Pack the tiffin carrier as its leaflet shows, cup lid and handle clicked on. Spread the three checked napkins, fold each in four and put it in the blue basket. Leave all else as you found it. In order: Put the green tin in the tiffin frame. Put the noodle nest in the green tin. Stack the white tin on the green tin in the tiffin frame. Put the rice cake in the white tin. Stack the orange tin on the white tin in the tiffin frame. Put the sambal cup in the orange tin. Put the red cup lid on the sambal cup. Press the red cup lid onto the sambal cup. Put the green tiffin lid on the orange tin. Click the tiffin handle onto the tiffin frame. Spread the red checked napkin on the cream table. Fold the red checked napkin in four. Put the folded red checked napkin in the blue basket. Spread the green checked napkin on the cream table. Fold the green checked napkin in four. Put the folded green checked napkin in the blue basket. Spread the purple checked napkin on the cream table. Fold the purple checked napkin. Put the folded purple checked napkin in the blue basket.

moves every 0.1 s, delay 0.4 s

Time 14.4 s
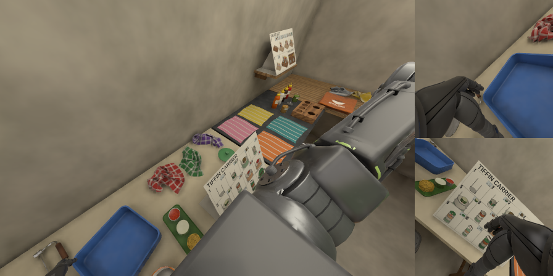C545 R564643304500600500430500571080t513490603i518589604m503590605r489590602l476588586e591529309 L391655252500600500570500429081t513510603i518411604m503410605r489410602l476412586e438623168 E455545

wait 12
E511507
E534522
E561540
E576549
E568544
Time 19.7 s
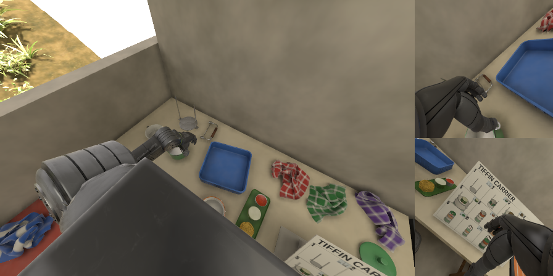C555 R578640178500600500558500582080t513490603i518589604m503590605r489590602l476588586e588526152 L469648344501600500446500416042t513486605i518433606m503431605r490432602l477430592e402607273 E535555

L453493507500498500500m500498500
L464495505500498500500
L478497503t500502500
hold
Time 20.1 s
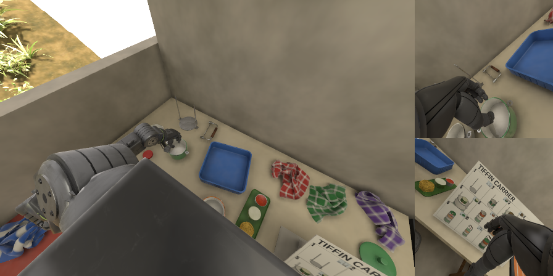C555 R578640178500600500558500582080t513490603i518589604m503590605r489590602l476588586e588526152 L451645346500600500449500414034t513482604i518437605m503435605r490434602l477432592e393596268 E535555

hold
hold
hold
R500502500 L500502500
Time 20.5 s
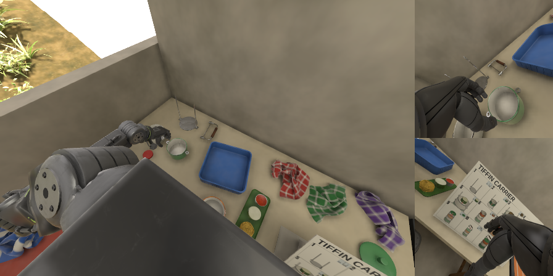C555 R578640178500600500558500582080t513490603i518589604m503590605r489590602l476588586e588526152 L441644347500600500450500413040t513487605i518434606m503435605r490434602l477432592e389591266 E535555

R500508500e500508500 L500508500e501509499
R500517500e500517500 L500516501e501518499
R500525500e501526500 L500525501e501526499
R500530500e502531500 L500531501e501528500
R500531501e502531500 L500531500e501528500
R500529501e501529500 L500529500e500528500
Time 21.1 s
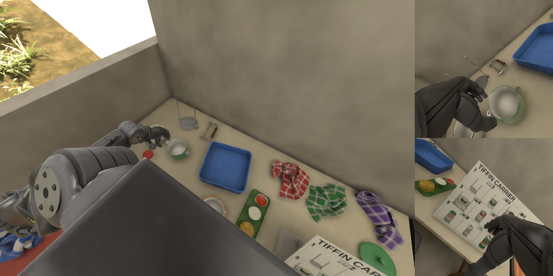C555 R578641178500600500558500582080t513490603i518589604m503590605r489590602l476588586e588527152 L441644347500600500450500413040t513487605i518434606m503435605r490434602l477432592e390592266 E535555

R500528501e500529500 L500528500e500528500
R500527500e500527500 L500528500e500528500
R500523500e498523500 L500524500e499526500
R500516500e496515500 L500516500e499520500
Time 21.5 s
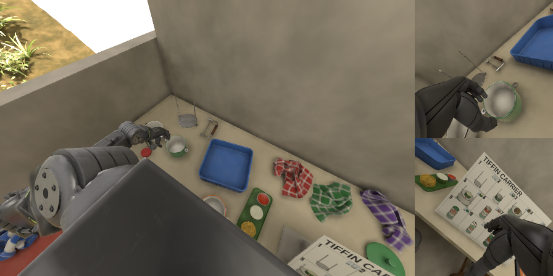C555 R578642178500600500558500582080t513490603i518589604m503590605r489590602l476588586e589530152 L441645348500600500450500413040t513487605i518434606m503435605r490434602l477432592e390594265 E535555

hold
hold
hold
L501502501
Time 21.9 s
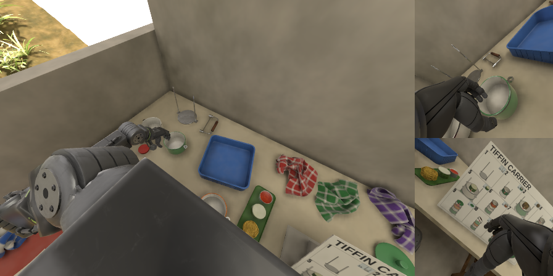C555 R578641178500600500558500582080t513490603i518589604m503590605r489590602l476588586e588527152 L441644347500600500450500413040t513487605i518434606m503435605r490434602l477432592e390592265 E535555

L502508501
L502515501500501500500
L502520501
L502521501501501500500
